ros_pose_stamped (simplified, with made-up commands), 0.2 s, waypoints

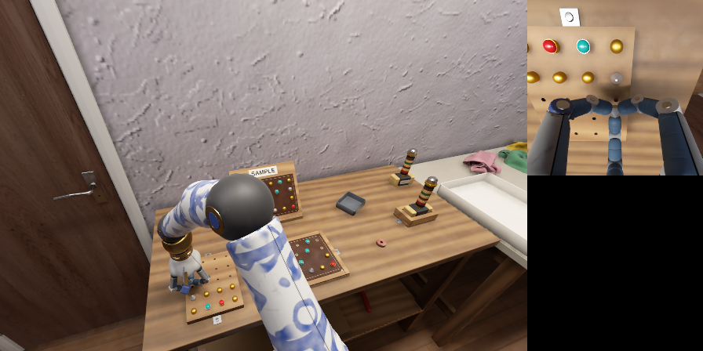R 480 206 39, 0 -1 -100, 51 86 -1, 11, tips 0 -13 132, 12 6 132, -12 7 132. Base. Camera 24 123 729, 78 -26 -57, -32 -95 0
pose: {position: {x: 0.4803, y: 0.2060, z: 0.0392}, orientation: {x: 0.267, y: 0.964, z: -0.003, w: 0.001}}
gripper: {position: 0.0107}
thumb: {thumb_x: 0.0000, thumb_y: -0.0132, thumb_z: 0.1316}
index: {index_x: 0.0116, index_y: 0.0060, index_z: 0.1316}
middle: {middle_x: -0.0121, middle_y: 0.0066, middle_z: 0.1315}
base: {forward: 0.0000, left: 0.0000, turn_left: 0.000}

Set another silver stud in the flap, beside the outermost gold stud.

pose: {position: {x: 0.4801, y: 0.1799, z: 0.0509}, orientation: {x: 0.267, y: 0.964, z: -0.003, w: 0.000}}
gripper: {position: 0.0000}
thumb: {thumb_x: 0.0000, thumb_y: -0.0049, thumb_z: 0.1262}
index: {index_x: 0.0002, index_y: -0.0005, index_z: 0.1232}
middle: {middle_x: -0.0005, middle_y: 0.0002, middle_z: 0.1232}
base: {forward: 0.0000, left: 0.0001, turn_left: 0.000}
